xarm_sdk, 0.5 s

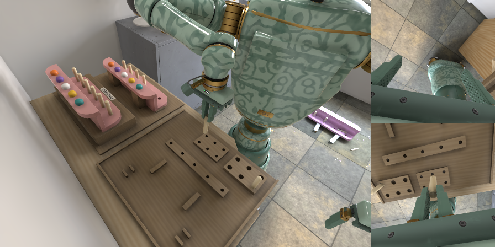R 372 -180 212, 1 1 -100, -36 -93 -1, 14. L 498 278 111, 0 0 -100, 0 -100 0, 110. Base. Camera 797 -83 638, -63 -25 -74, -42 91 5
right.set_servo_cartesian([372.4, -180.3, 212.2, -179.5, -0.5, -21.3])
right.set_gripper_position(111)
left.set_servo_cartesian([498.0, 278.2, 111.0, 179.9, 0.1, 0.0])
left.set_gripper_position(850)
base.move(0.0, 0.0, 0.0)

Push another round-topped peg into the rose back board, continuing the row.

right.set_servo_cartesian([335.4, -299.4, 211.1, -179.9, -0.4, -21.3])
right.set_gripper_position(3)
left.set_servo_cartesian([497.9, 278.1, 111.1, 180.0, 0.1, 0.0])
